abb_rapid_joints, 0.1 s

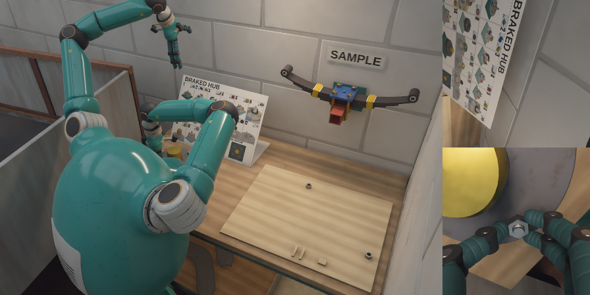R joints 116 3 -82 93 -78 77 58, 226 189 117, 0 -1 -100, -58 -81 0, 13, tips 0 -15 146, 12 16 147, -12 14 147. L joints 149 80 -118 88 -72 79 57, 517 355 438, 48 10 -87, 76 44 47, 126, tips 0 86 138, 12 -85 140, -12 -86 139. Torso joints 485. Base. Camera -316 -777 1010, 53 60 -61, 73 -68 -4
T_ROB_R: MoveAbsJ [115.7,2.5,-82.1,93.1,-78.2,76.5,58.0], vmax, fine, tool0;
T_ROB_R: g_MoveTo 13.3;
T_ROB_R: Set_thumb [0.0,-15.4,145.6];
T_ROB_R: Set_index [11.5,15.8,147.2];
T_ROB_R: Set_middle [-11.5,14.4,147.0];
T_ROB_L: MoveAbsJ [149.0,80.4,-118.1,88.4,-72.0,79.5,57.2], vmax, fine, tool0;
T_ROB_L: g_MoveTo 126.1;
T_ROB_L: Set_thumb [0.0,86.4,138.4];
T_ROB_L: Set_index [11.5,-85.0,139.7];
T_ROB_L: Set_middle [-11.5,-85.7,139.5];
Set_torso [485.3];
Set_base [0.0,0.0,0.0];

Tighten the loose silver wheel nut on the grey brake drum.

T_ROB_R: MoveAbsJ [116.1,2.8,-82.5,93.4,-77.9,75.8,65.2], vmax, fine, tool0;
T_ROB_R: g_MoveTo 0.0;
T_ROB_R: Set_thumb [0.0,-4.5,141.1];
T_ROB_R: Set_index [11.5,4.7,143.1];
T_ROB_R: Set_middle [-11.5,6.3,143.5];
T_ROB_L: Set_thumb [0.0,86.9,138.7];
T_ROB_L: Set_index [11.5,-84.4,140.4];
T_ROB_L: Set_middle [-11.5,-85.9,139.6];
